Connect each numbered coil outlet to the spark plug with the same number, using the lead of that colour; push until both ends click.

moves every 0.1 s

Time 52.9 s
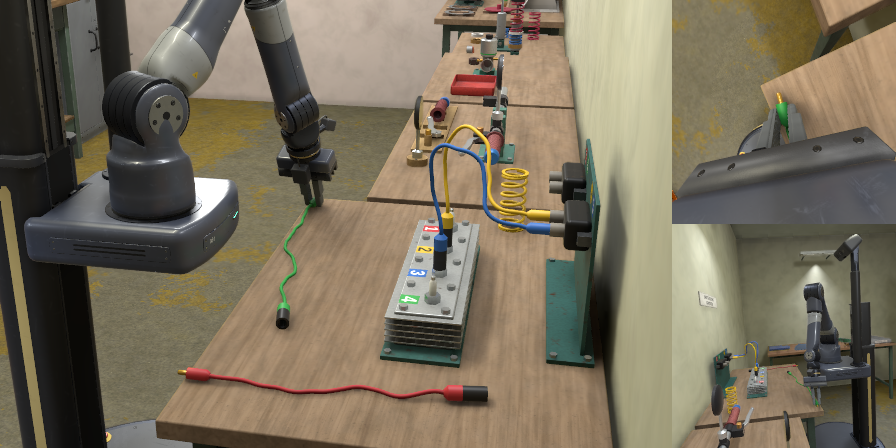C521 R489663693513593535594500465014e467527658

hold
hold
hold
R500497499
R500493499
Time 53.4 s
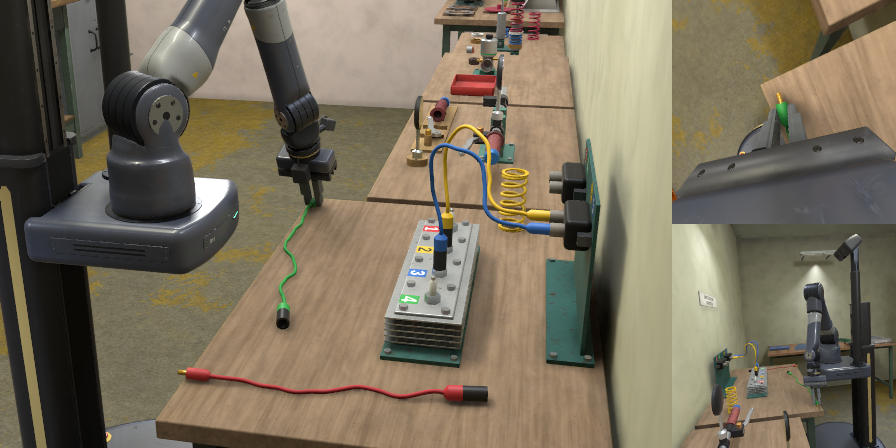C521 R489663693513593535594500465014e467526658

R501486496501501500500
R504479493502502501500
R509474484504506501500
R515471475507510502500
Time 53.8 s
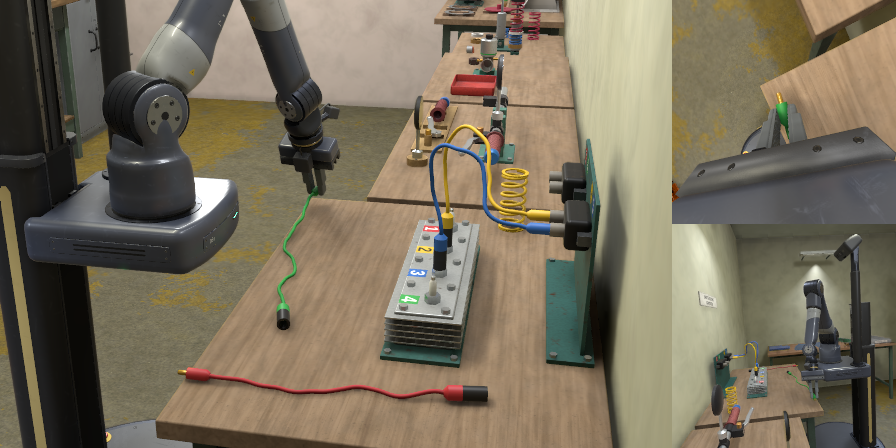C521 R491655689514592537592502461014e463520650

R521471467509513502500
R524473463509515503500
R525473461508517504500
R525473460506517504500
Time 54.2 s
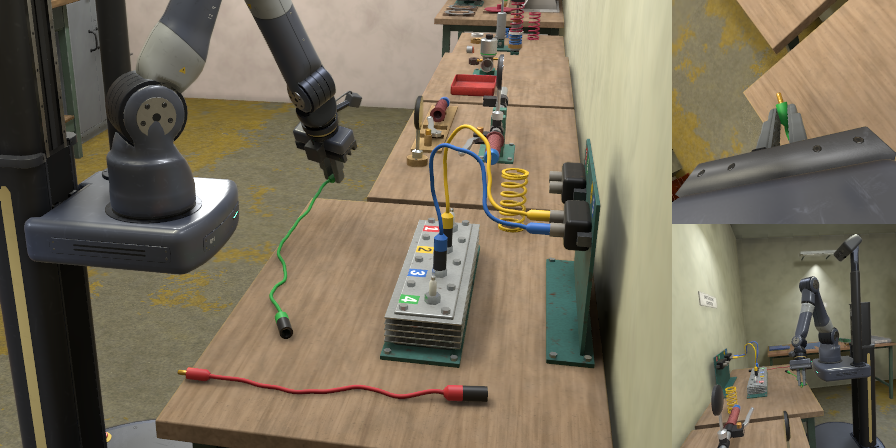C521 R501642674519587546581512443014e461513633

R525473460504518504500
R526473461502519505500
R526473461500519505500
R526473461498519504500
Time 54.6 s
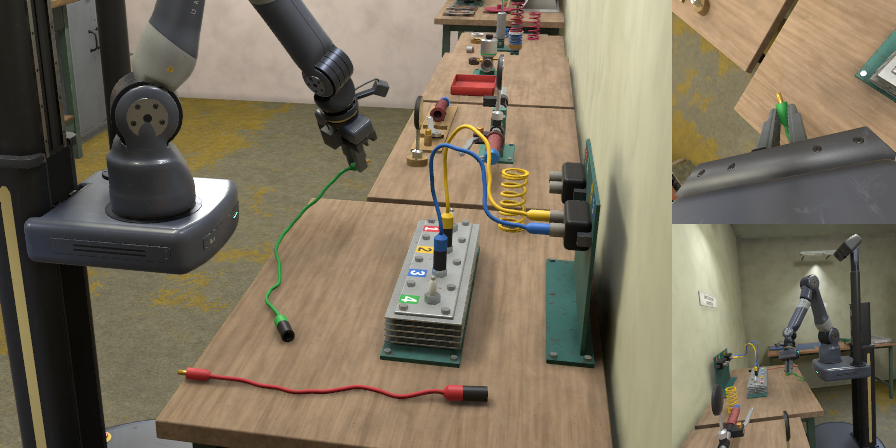C521 R512631657525587543562520424014e454508622

R527475461497519504500
R529477461496519503500
R534483463495519503500
R538490466495519502500
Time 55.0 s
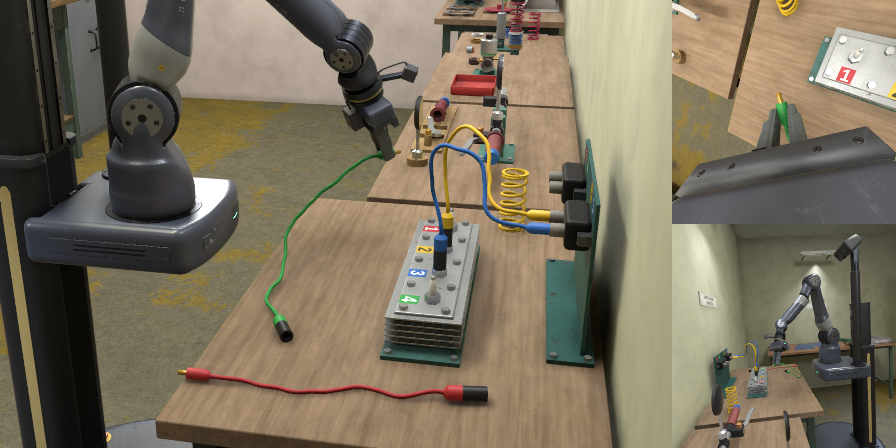C521 R525621640531590530537518409014e449506617

R541496468494519502500
R543498468494519501500
R544499468494519500500
R543500466494519500500
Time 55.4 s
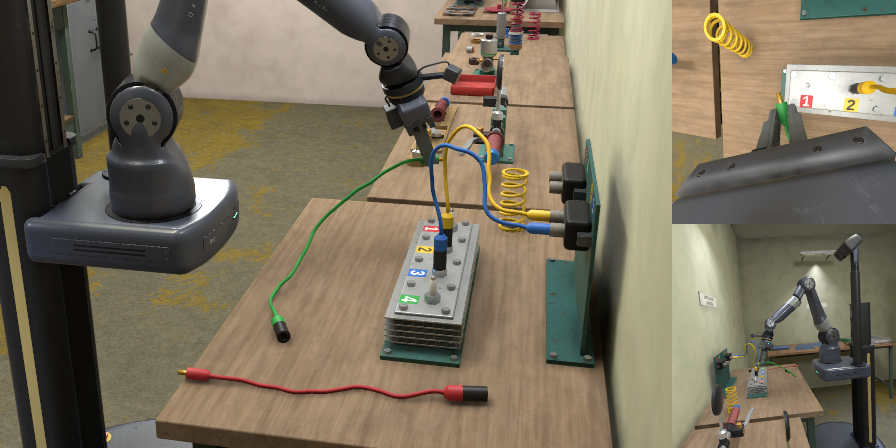C521 R543620626535593513509511401014e459510616

R541500465494518499500
R540499462494518499500
R536499462495515499500
R535500462496511499500
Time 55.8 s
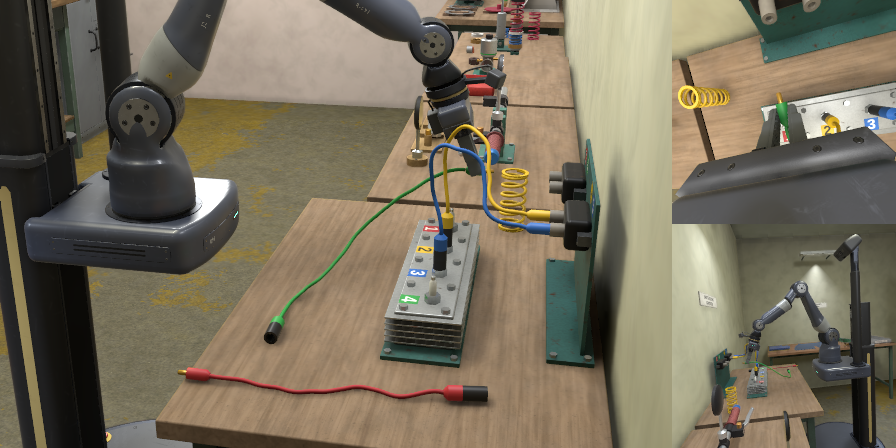C521 R561620610537593496484502401014e470516613

R531500465498506499500
R526499469
R520499476
R515499483
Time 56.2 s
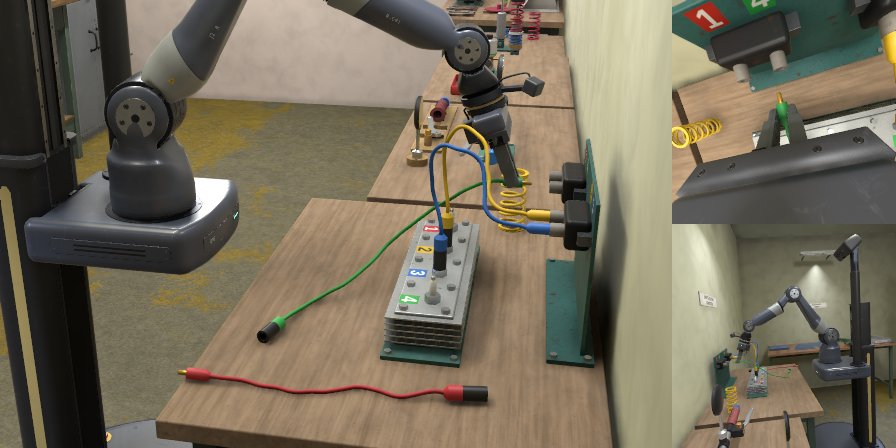C521 R573620597537593493479501402014e479523608

R508499490
R503499495
hold
hold
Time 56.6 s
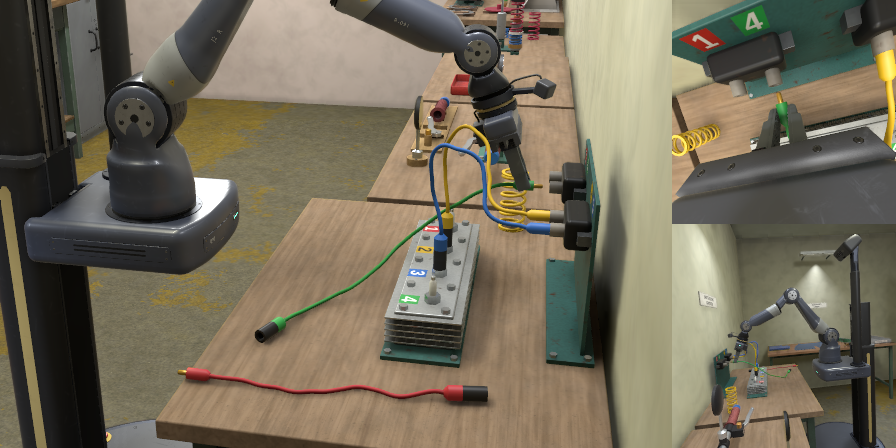C521 R575620594537593493479501402014e480524607

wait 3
R498499500
hold
hold
R499499500
hold
hold
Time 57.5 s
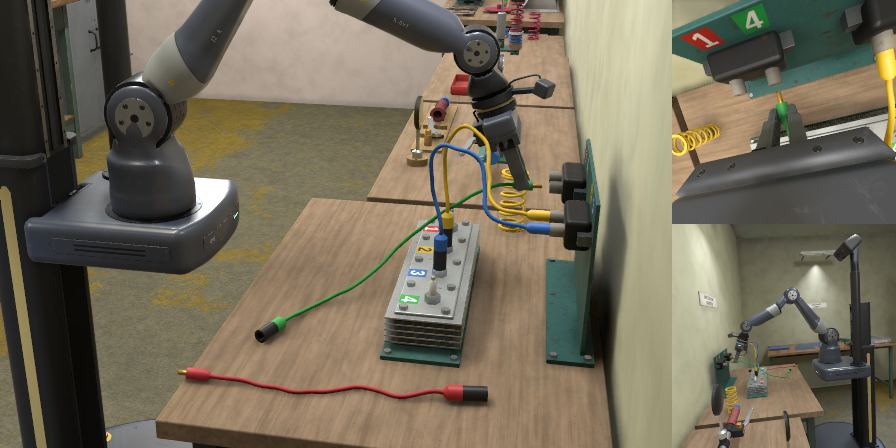C521 R575620594537593493479501402014e480524607

R502499499499501501500
R506499499
R510499498500501501500
R513499497
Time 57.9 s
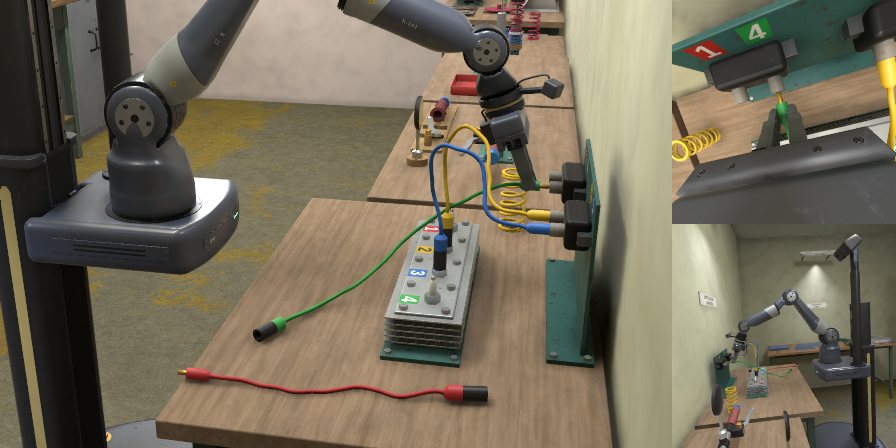C521 R579620593535593492478500403014e483526607

R514499496500500499500
R514499496499500497500
R512499497499500497500
R511499497
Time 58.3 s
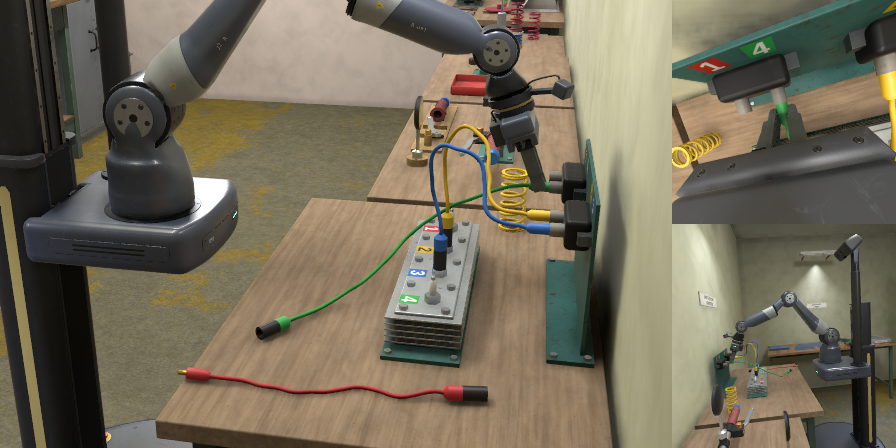C521 R581620592535593491478499402014e486529606

hold
R511499498500500496500
hold
hold
R504499499499500498500
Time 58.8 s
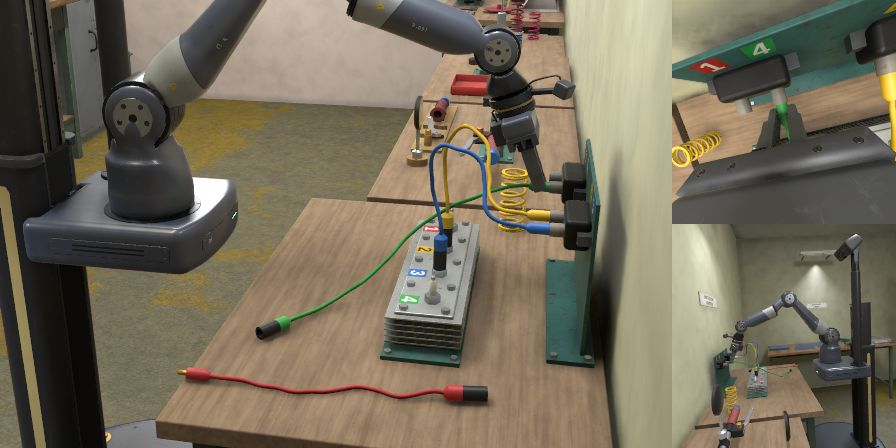C521 R582620592535593492478500402014e486530606

R499499500499500499500
R498499500500501500500
R498499500
hold
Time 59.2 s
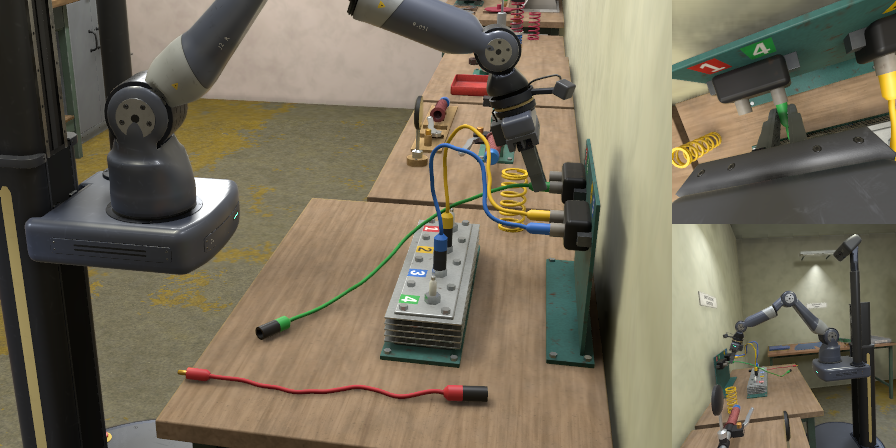C521 R582620592535593491477499403014e485529607

hold
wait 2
R497499500
hold
hold
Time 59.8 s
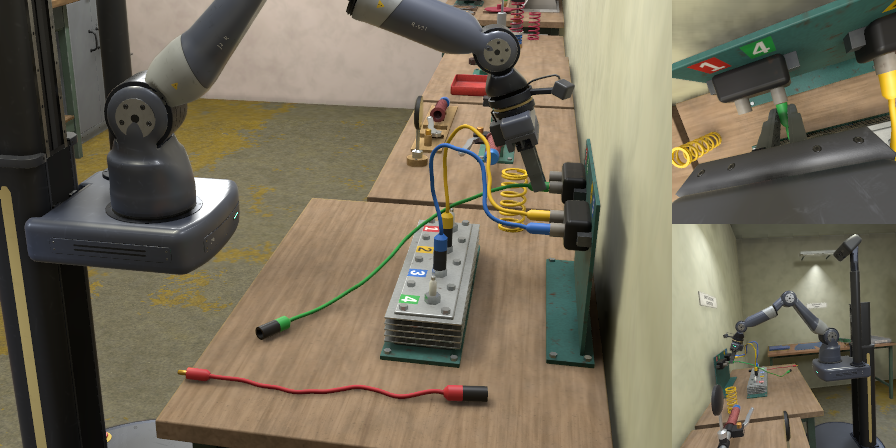C521 R581620593535593491477499403014e485529607

hold
R495499500
R492499501
R487499502
R484499502
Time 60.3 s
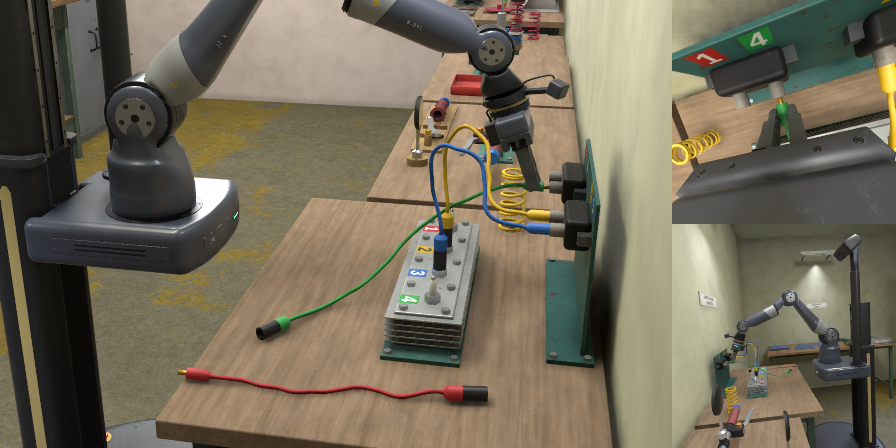C521 R579620593535593491477499403014e483527607

R487499502
R492499501
R496499500
R498499500
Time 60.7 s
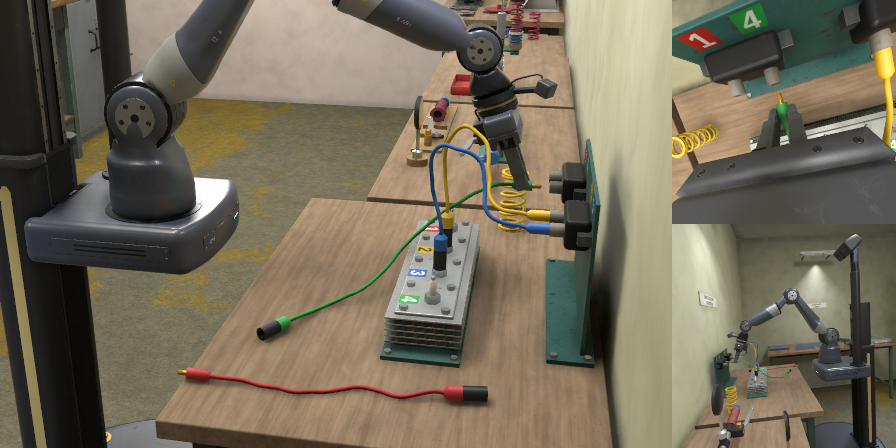C521 R575620594535593491477499403014e481525607

hold
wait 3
R500499499
hold
hold
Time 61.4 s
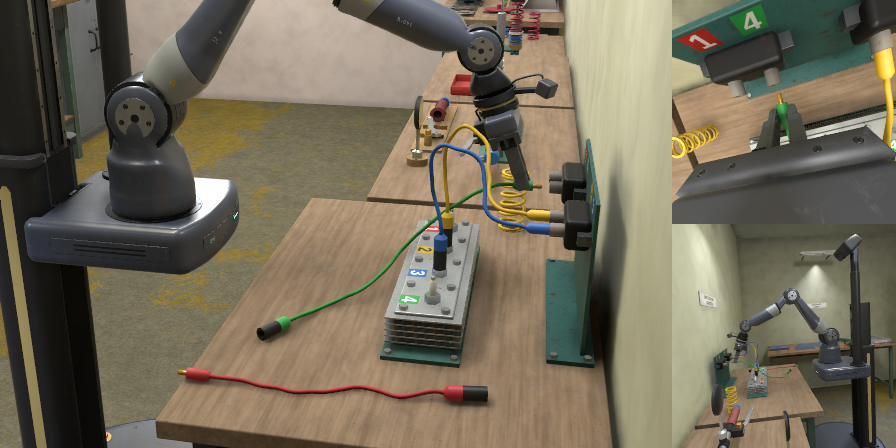C521 R575620594535593491477499403014e481525607

hold
R502499500501499500500
R506500499501499501500
R510500497
R513499497
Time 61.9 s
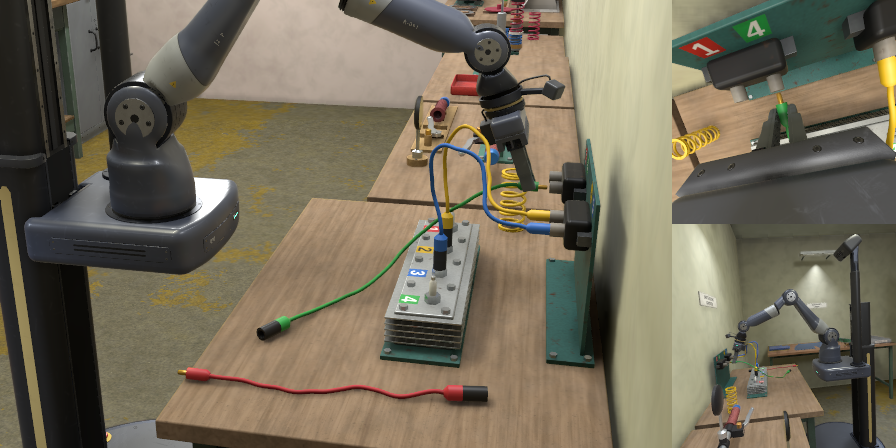C521 R578620593534594492478500402014e483527607

R514499497
R517500496500500497500
R513500497
R511500497500500497500
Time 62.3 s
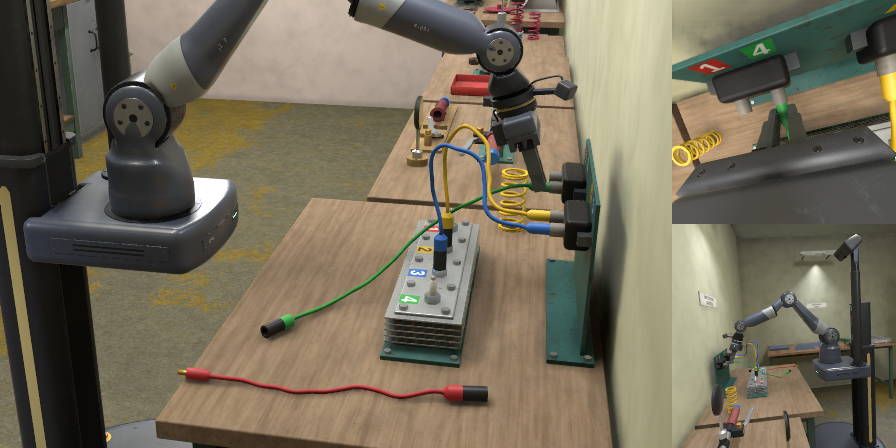C521 R582620592533594493478500402014e486530606

R512500497
hold
hold
R504500499500500498500
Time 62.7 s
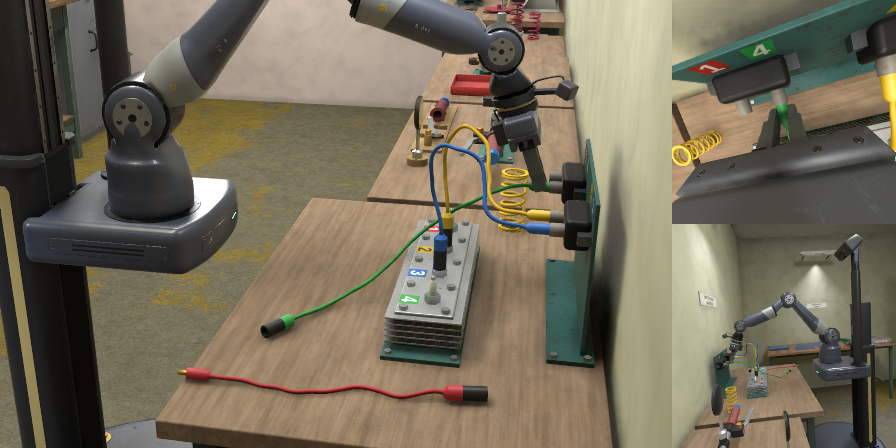C521 R582620592533594493478500402014e487530606

R499499500500499499500
R498499500
R498499500500500500500
hold
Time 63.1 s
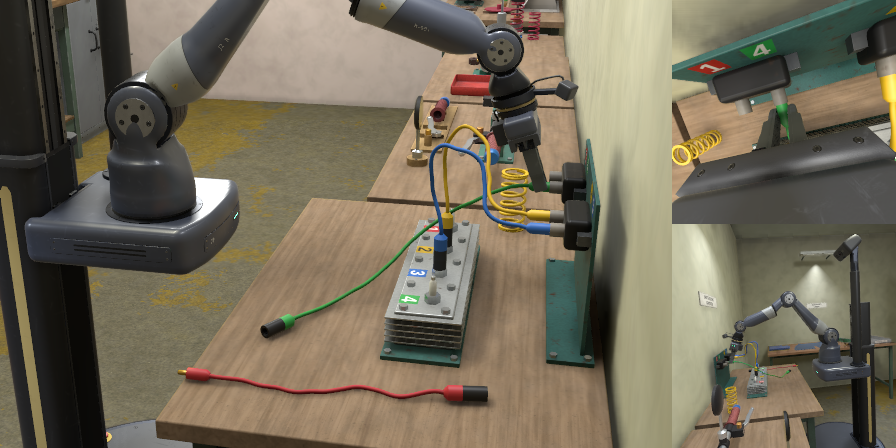C521 R582620592533594493479500402014e486529606

hold
hold
hold
R497499500
hold
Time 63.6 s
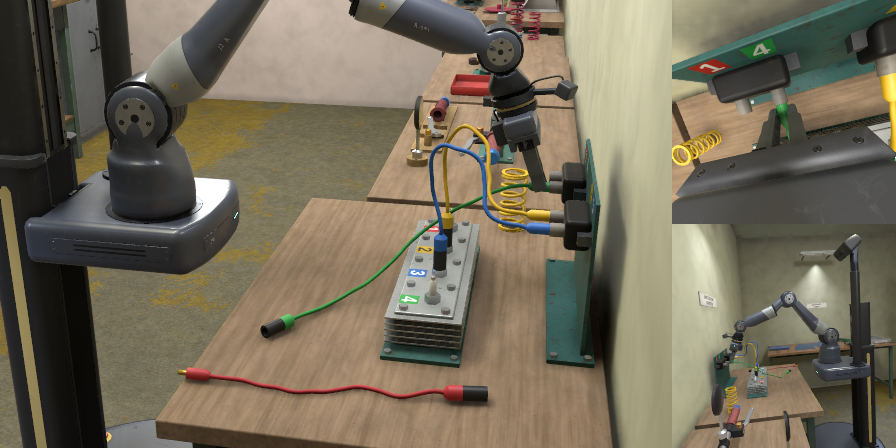C521 R582620592534594493479500402014e486529606

hold
hold
R496499501
R493499502
R486499503
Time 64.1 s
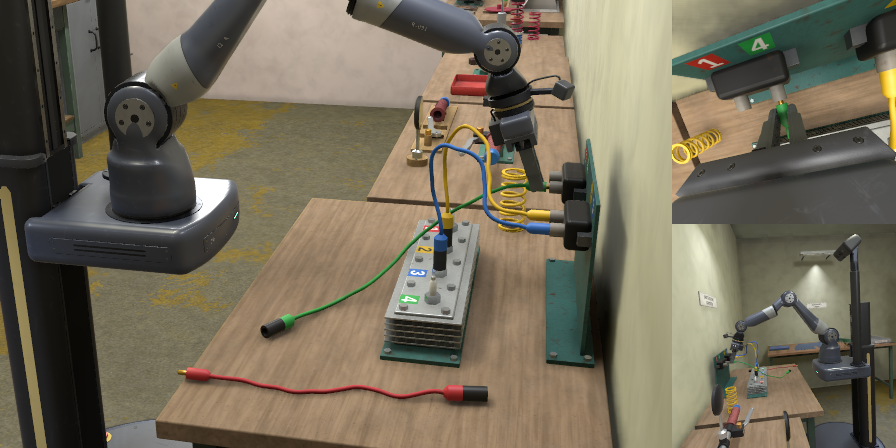C521 R580620593533594493478500402014e485529606

R482499504
R480499504
R481499503
R486499502
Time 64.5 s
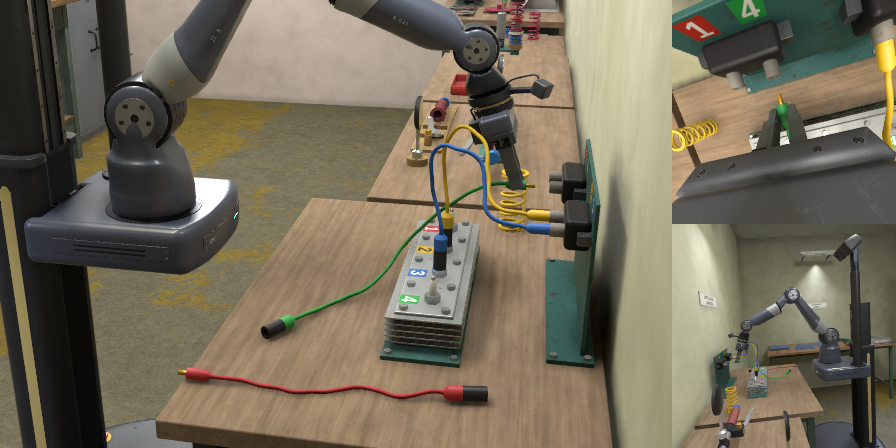C521 R572620595533594493479500402014e480524607

R492500501
hold
R498499500
hold
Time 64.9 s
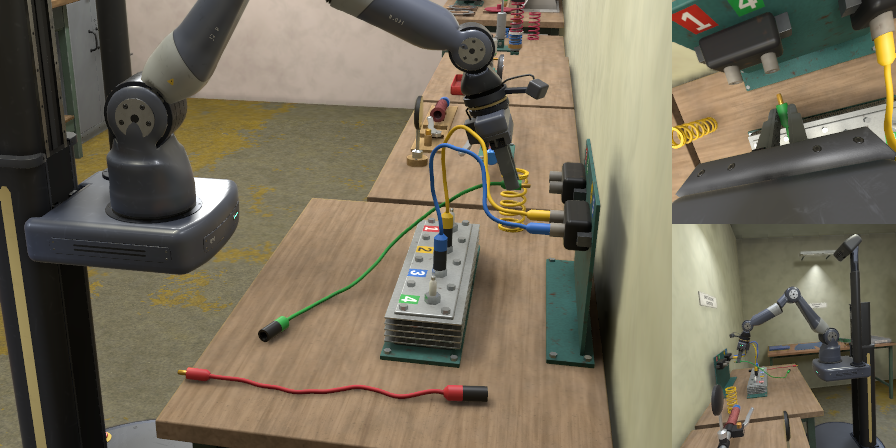C521 R571620595533594493479500402014e479523608

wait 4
R500499499
hold
hold
hold
R502499499
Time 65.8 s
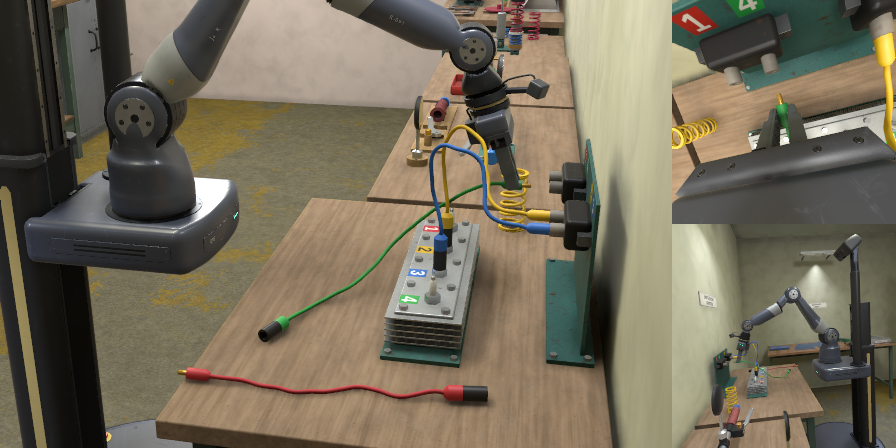C521 R571620595533594493479500402014e479523607

R505499499
R509500498
R512499497
R513499496500500501500
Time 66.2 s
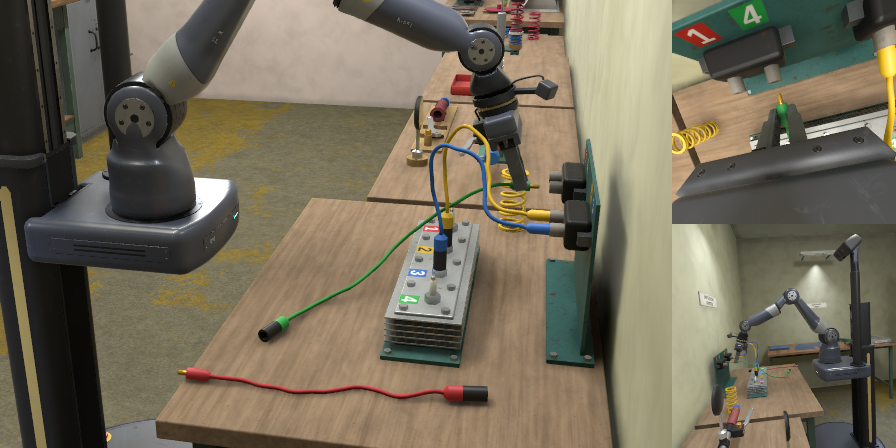C521 R575620594533594493479500402014e482525607

R513499496
R513499497
R512499497500500499500
R514500497500500497500
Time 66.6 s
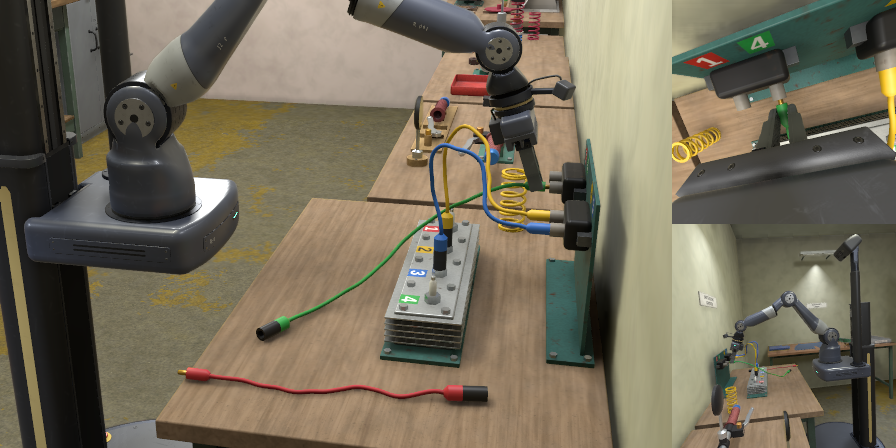C521 R581620593532594493478500402014e486529606

R513500497499500497500
R512500497499500497500
R514500497
hold
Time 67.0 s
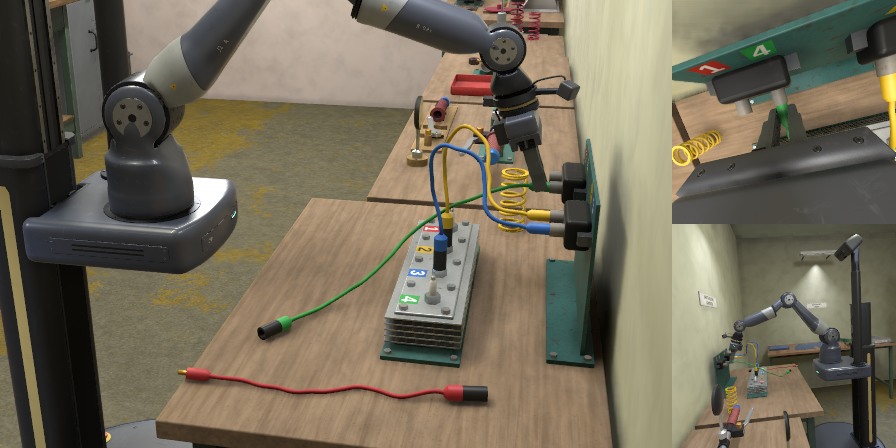C521 R582620592532594492478500402014e487531606

hold
R508500498500500497500
R502499499500500499500
R500499500
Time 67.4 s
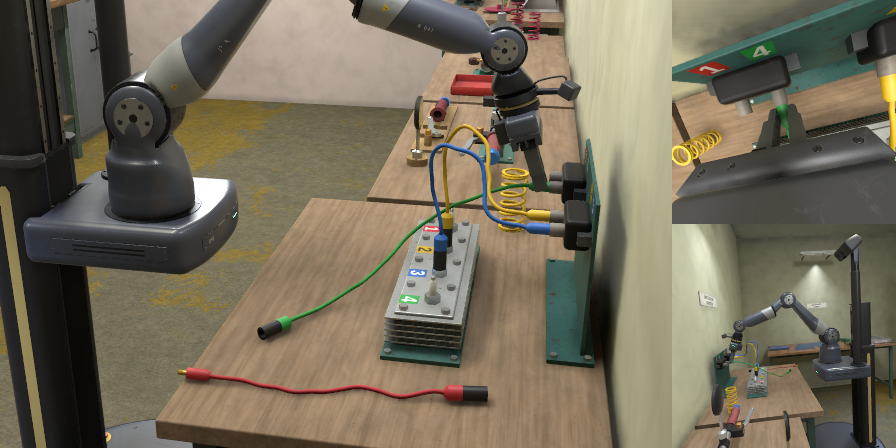C521 R582620592531595493478500402014e487531606

R499499500
hold
R499499500
hold
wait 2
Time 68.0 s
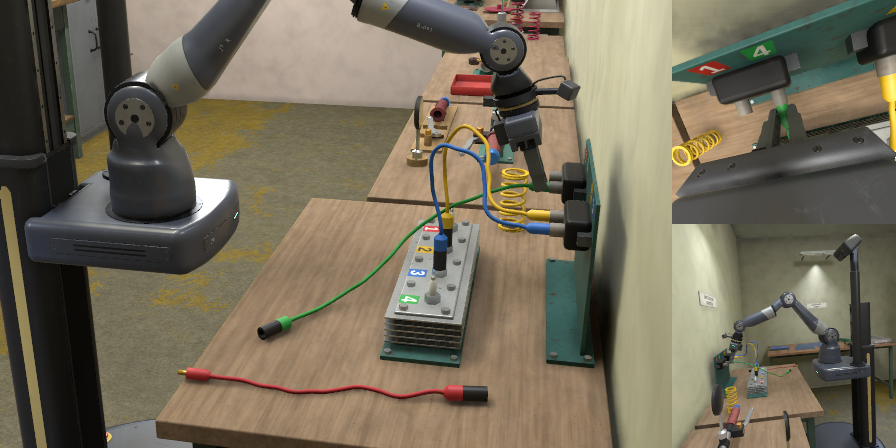C521 R582620592532594492478500402014e486530606

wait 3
R498499501
R497499501
hold
hold
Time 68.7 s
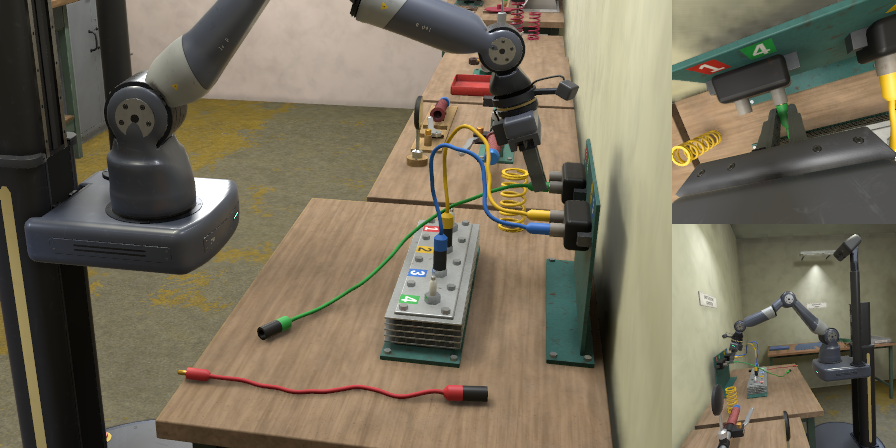C521 R582620592533594492478500402014e486530606

hold
R495499501
R491499502
R485499503
R481499504
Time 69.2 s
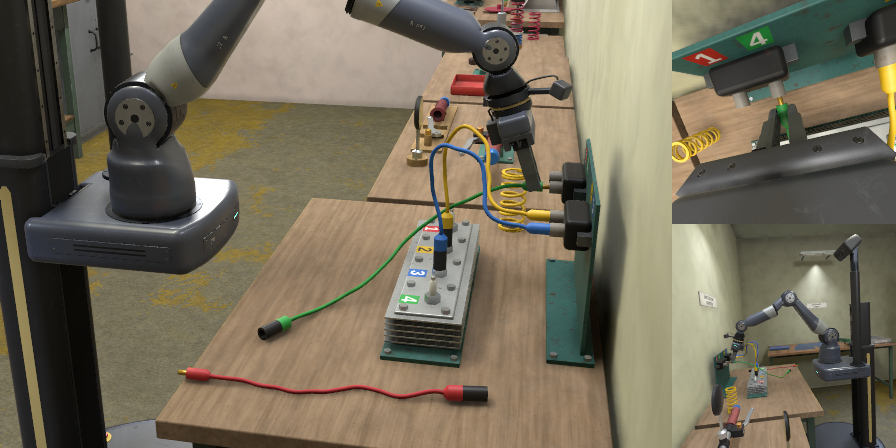C521 R578620593532594492478500402014e484528607

R483499503
R489499502
hold
R498499500
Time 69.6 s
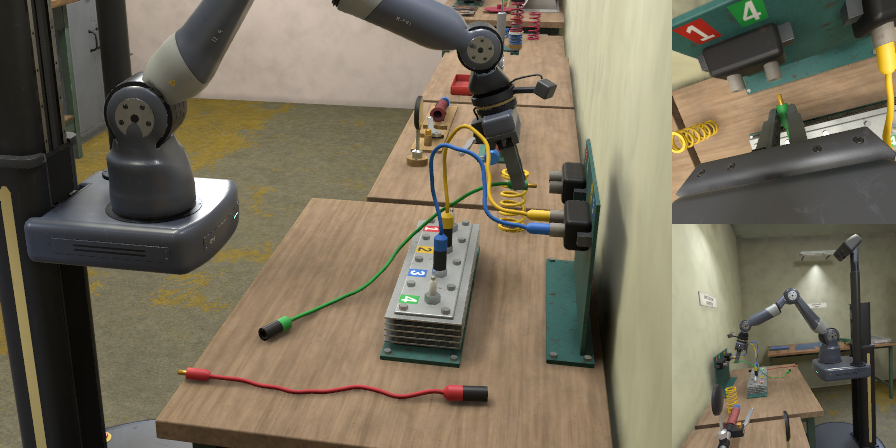C521 R574620594532594492478500402014e481525607

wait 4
R499499499
hold
hold
hold
R503499499
R506500498500500501500
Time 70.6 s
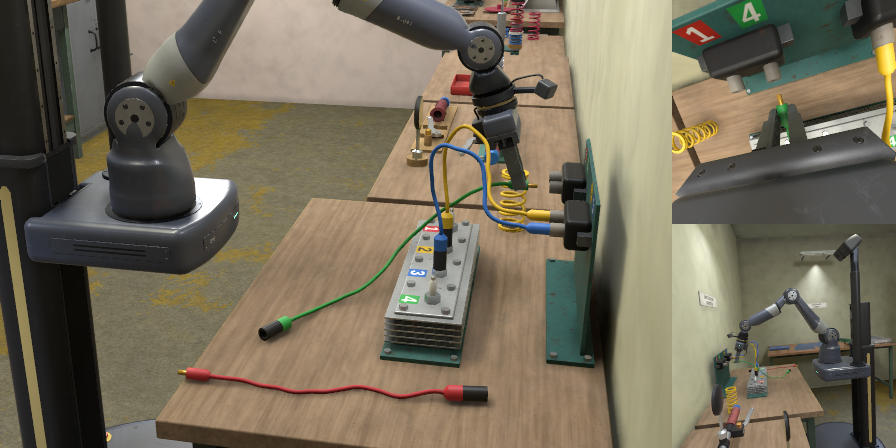C521 R574620594532594492478500402014e481525607

R510500497
R512499496
R513499496
R513499497
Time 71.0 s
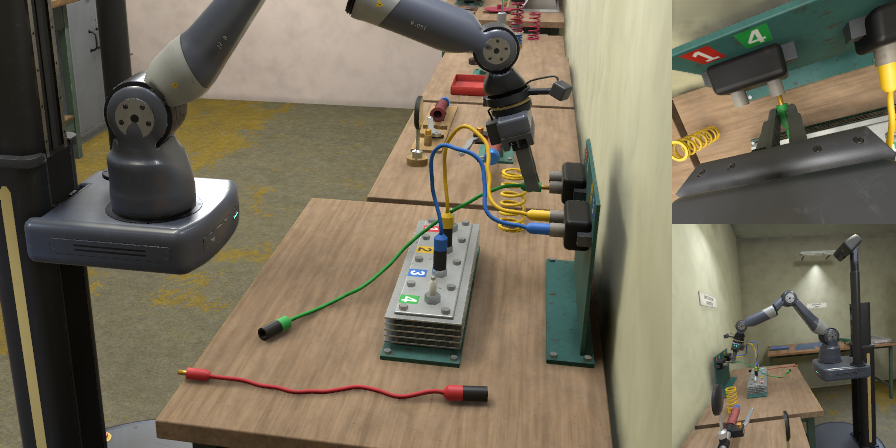C521 R579620593531595493478499402014e485529606

R515500497500500498500
R514500496500500497500
R512500497500499497500
R514501496499500496500
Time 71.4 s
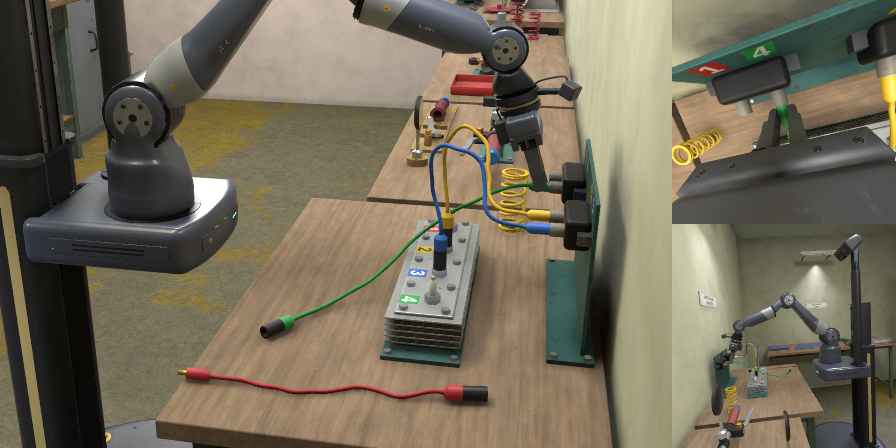C521 R582620592531595493478500402014e488531606

R514501496
hold
hold
R517501496499500495500
